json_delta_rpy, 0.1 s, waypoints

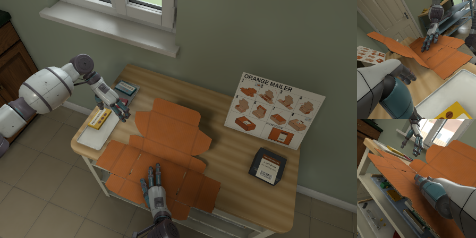R 509 -14 768, 31 15 -94, 85 40 35, 34, tips 73 128 91, 38 176 121, 7 188 127. L 763 309 894, -1 -7 -100, 16 98 -7, 115, tips 22 8 153, 30 -127 154, 6 -127 154. Base. Camera 224 -156 1823, 55 15 -82, 34 -94 6

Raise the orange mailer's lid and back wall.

{"right": {"position": {"x": -2.0, "y": -1.4, "z": 5.6}, "rotation": {"roll": -1.1, "pitch": 3.0, "yaw": 0.0}, "grip": 0.14, "thumb": {"thumb_x": 0.1, "thumb_y": 0.0, "thumb_z": -0.1}, "index": {"index_x": 0.7, "index_y": -1.9, "index_z": 1.8}, "middle": {"middle_x": -0.5, "middle_y": -12.1, "middle_z": 11.4}}, "left": {"position": {"x": -34.0, "y": -3.0, "z": 5.0}, "rotation": {"roll": -1.6, "pitch": 0.4, "yaw": -1.1}, "grip": 0.80, "thumb": {"thumb_x": -1.0, "thumb_y": -12.0, "thumb_z": 0.0}, "index": {"index_x": 0.0, "index_y": 10.0, "index_z": 0.0}, "middle": {"middle_x": 0.0, "middle_y": 11.0, "middle_z": 0.0}}, "base": {"forward": 0.3, "left": -0.2, "turn_left": 0.0}}
